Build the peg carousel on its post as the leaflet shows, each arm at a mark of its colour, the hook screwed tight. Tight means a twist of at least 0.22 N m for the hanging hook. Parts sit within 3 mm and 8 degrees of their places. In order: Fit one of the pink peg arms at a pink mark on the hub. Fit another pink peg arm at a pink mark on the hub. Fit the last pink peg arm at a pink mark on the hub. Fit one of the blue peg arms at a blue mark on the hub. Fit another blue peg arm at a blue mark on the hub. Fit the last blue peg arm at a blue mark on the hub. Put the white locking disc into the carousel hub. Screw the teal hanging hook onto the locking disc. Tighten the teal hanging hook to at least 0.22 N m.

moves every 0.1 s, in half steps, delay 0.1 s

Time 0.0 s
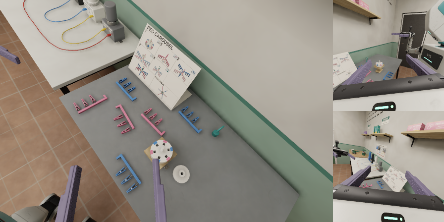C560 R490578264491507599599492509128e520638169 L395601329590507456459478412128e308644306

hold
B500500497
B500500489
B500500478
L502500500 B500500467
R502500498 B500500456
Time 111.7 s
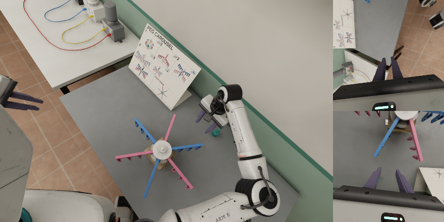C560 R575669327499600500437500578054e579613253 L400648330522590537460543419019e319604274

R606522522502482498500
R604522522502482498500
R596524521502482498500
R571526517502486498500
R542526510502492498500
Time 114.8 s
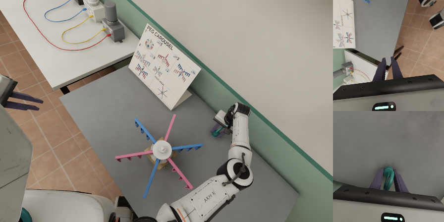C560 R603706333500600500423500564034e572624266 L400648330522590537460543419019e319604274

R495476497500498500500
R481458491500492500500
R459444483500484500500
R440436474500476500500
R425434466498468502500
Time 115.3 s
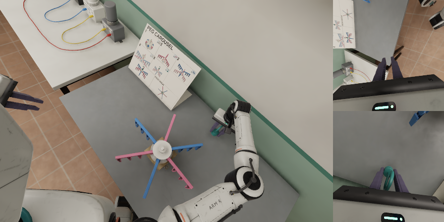C560 R596696330501600500418501557034e576620260 L400648330522590537460543419019e319604274

R416434463498466502500
R416434463498466502500
R416432463498466502500
R416434463498466502500
R416434463498466502500
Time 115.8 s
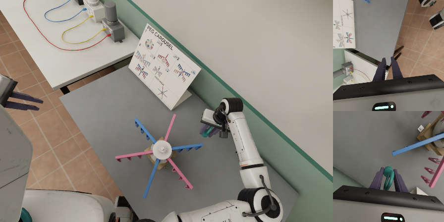C560 R574677321501600501404501529034e580615246 L400648330522590537460543419019e319604274

R414434463496466503500
R416434463496464503500
R416434463498464502500
R414440463498466502500
R412450464498466502500
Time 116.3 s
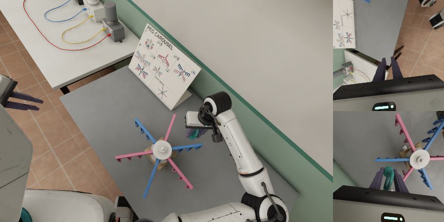C560 R549658309501600501400501494034e581612245 L400648330522590537460543419019e319604274

R410474464498462502500e493488521
R408500462498462502500e495492521
R412522462498464502500e493498523
R421536466498468502500e493502523
R444536475498478502500
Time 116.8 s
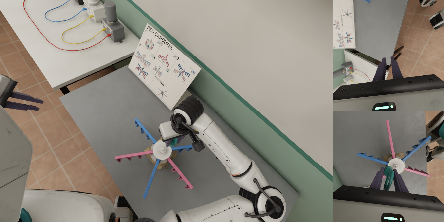C560 R528658300501600501407501464034e580610249 L400648330522590537460543419019e319604274

R468528486498486502500
R485516496
hold
hold
hold
hold
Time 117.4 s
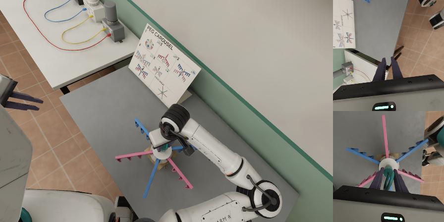C560 R522663298500600500410500456034e579611252 L400648330522590537460543419019e319604274

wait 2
R500502500
R500504498
R500508498
R500508500
R500508500
R500506500500508500500
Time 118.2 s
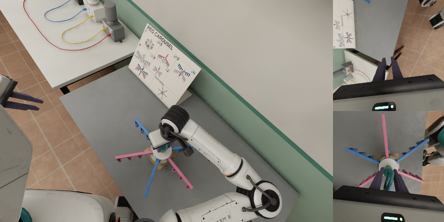C560 R522665298500600500410500456034e579611252 L400648330522590537460543419019e319604274

R500504500500544500500
R500504500500584500500
R500504500500604500500
R500504500500606500500
R500504500500606500500
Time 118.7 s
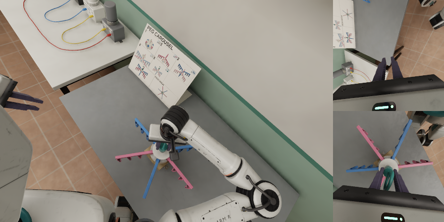C560 R522665298500600500403500526034e579612252 L400648330522590537460543419019e319604274

R500504500500608500500
R500504500500608500500e499494496
R500504500500608500500
R500504500500608500500
R502504500500608500500
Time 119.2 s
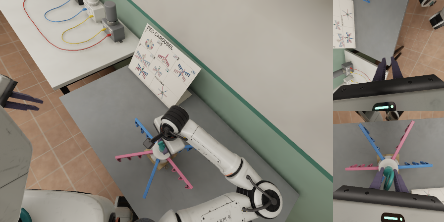C560 R522665298500600500461500592034e579611251 L400648330522590537460543419019e319604274

R502504500500608500500
R500504500500608500500
R500504500500606500500e498494498
R500504500500606500500
R500504500500608500500
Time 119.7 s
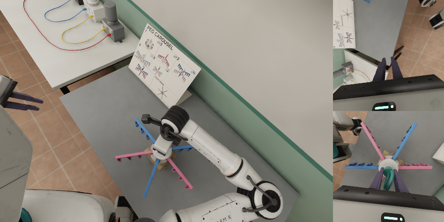C560 R522665298500600500564500577034e579611251 L400648330522590537460543419019e319604274

R500504500500608500500
R500504500500608500500
R500504500498608500500
R500504500498608500500
R500504498500608498500e500496500
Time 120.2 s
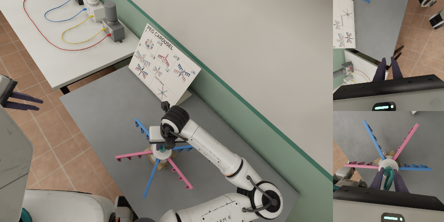C560 R522665298500600500599500487034e579611251 L400648330522590537460543419019e319604274

R500504498500606498500
R502504500498606500500
R502504500498608500500
R500504498500608500500
R500504498500608498500e500496500
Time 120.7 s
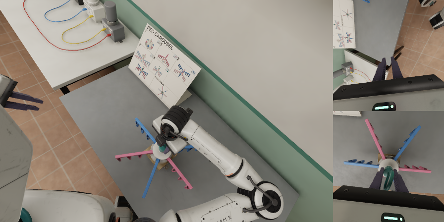C560 R522665298500600500543500410034e579611251 L400648330522590537460543419019e319604274

R500502500498608500500
R500502500498608500500
R500502500500600500500
R500502500500562500500
R500502500
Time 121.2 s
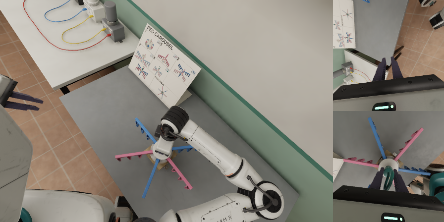C560 R522665298500600500459500409034e579610251 L400648330522590537460543419019e319604274

hold
hold
R500502500500500500532
hold
hold
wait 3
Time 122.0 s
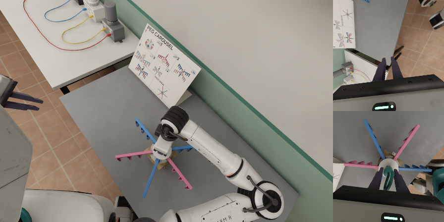C560 R522665298500600500458500409049e579610251 L400648330522590537460543419019e319604274

hold
hold
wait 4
R500500500500476500500
R500500500500434500500e498494500
R500500500500404500500
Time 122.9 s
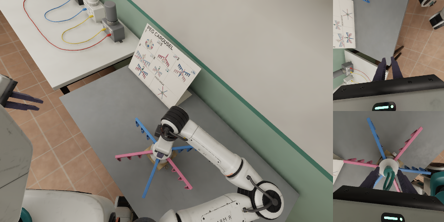C560 R522666298500600500480500402066e579610251 L400648330522590537460543419019e319604274

R500500500500394500500
R500500500500392500500
R500500500500394500500
R500500500500394500500
R500502500500392500500
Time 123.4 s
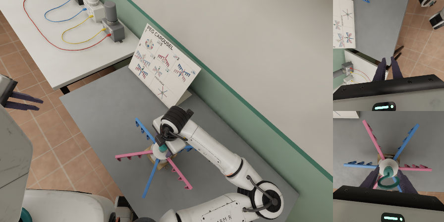C560 R522665298500600500572500430066e579611251 L400648330522590537460543419019e319604274

R500500500500392500500e500496498
R500500500500394500500
R500500500500394502500
R500500500498394502500
R500500500500394500500
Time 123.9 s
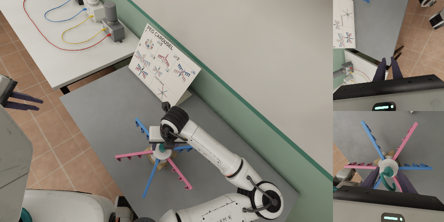C560 R522666298500600499597500523066e579611251 L400648330522590537460543419019e319604274

R500500500500392500500
R500500500500392500500
R500500500500394500500e500494498
R500500500500394500500
R500500500500392502500
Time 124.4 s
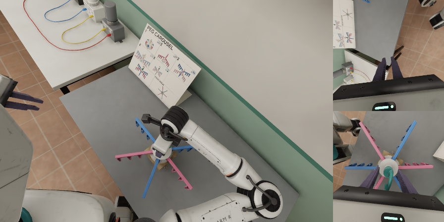C560 R522665298500600500532500595066e579611251 L400648330522590537460543419019e319604274

R500500500500392502500
R500500500500394500500
R500500500500394500500
R500500500500394500500
R500500500500394500500
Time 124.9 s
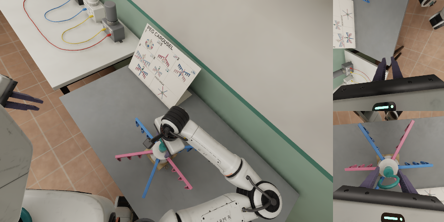C560 R522666298500600500437500577066e579612251 L400648330522590537460543419019e319604274

R500500500500392500500e498496500
R500500500500392500500
R500500500500394500500
R500502500500394500500
R500500500500394500500
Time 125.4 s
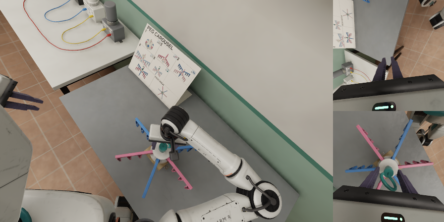C560 R522666298500600500400500498066e579612251 L400648330522590537460543419019e319604274

R500500500500410500460
R500500500500440500460
R500500500500468500460
R500500500500488500460
R500500500500498500465
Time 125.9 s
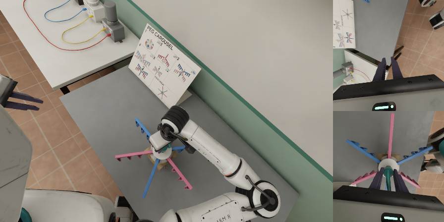C560 R522666298500600499419499441034e579613252 L400648330522590537460543419019e319604274

hold
R500500500500524500500
R500500500500566500500e500492498 Le500502500
R500500500500596498500
R500500500500606498500
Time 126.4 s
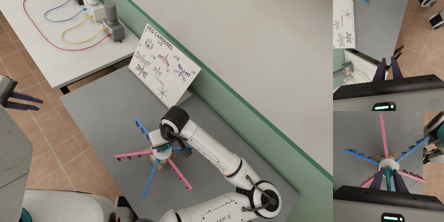C560 R522666298500600500404500470034e579612251 L400648330522590537460543419019e319604274

R500500500500608500500
R502500500500608500500
R500500500500606500500
R500500500500606498500e500494500
R500500500500606498500
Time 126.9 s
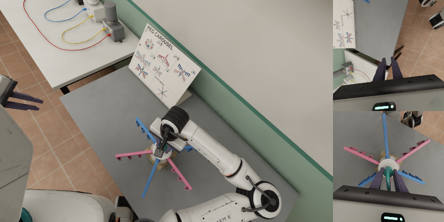C560 R522666298500600500431500572034e579612251 L400648330522590537460543419019e319604274

R500500500500606500500
R500500500500606500500
R500500500500608500500
R500500500498608500500
R500500498498606500500
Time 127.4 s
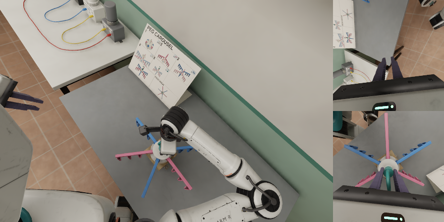C560 R522666298500600500524500597034e579612251 L400648330522590537460543419019e319604274

R500500498500606500500e500492498 Le500502500
R500500498500606500500
R500500500498608500500
R500500500498608500500
R500500498500606500500
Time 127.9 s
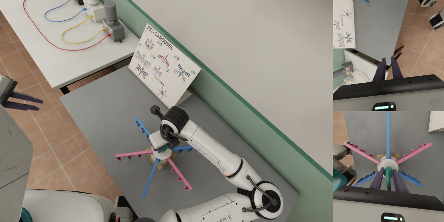C560 R522666298500600500595500531034e579611251 L400648330522590537460543419019e319604274

R500500498500606500500
R500500500498606500500
R500500500498606500500e500496500
R500500500500608500500
R500500500500608500500
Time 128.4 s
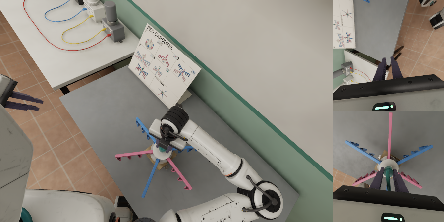C560 R522666298500600500578500437034e579611251 L400648330522590537460543419019e319604274

R500500500500606500500
R500500500500606500500
R500500500500606500500e500494498
R500500500500606500500
R500500500500590500532
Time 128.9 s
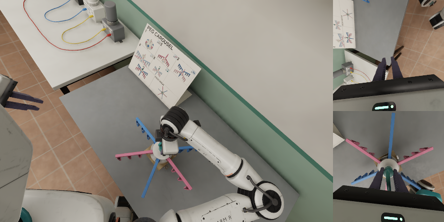C560 R522666298500600500499500400034e579610251 L400648330522590537460543419019e319604274

R500500500500560500500
R500500500500532500500
R500500500500512500500
hold
R500500500500500500500
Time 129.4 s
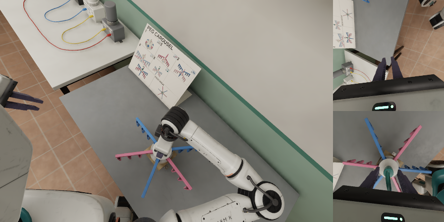C560 R522666298500600500460500408066e579610251 L400648330522590537460543419019e319604274

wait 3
R500500500500454500500
R500500500500410500500
R500500500500394500500
R500500500500392500500e500494498
R500500500500392500500
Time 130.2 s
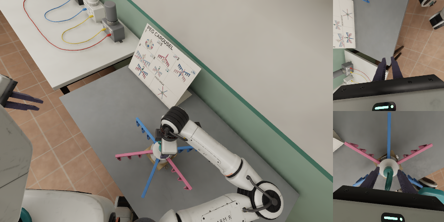C560 R522666298500600500512500401066e579611251 L400648330522590537460543419019e319604274

R500500500500392500500
R500500500500392500500
R500500500500392502500
R500500500500392502500
R500500500500392500500
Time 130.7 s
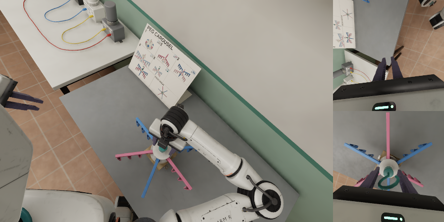C560 R522666298500600500595500468066e579611251 L400648330522590537460543419019e319604274

R500500500500392500500
R500500500500392500500e498496500
R500500500500392500500
R500500500500392502500
R500500500500392502500
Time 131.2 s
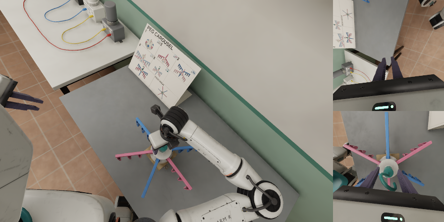C560 R522666298500600500577500564066e579611251 L400648330522590537460543419019e319604274

R500500500500394500500
R500500500500392500500
R500500500500392500500e500496498
R500500500500392500500
R500500500500398500460
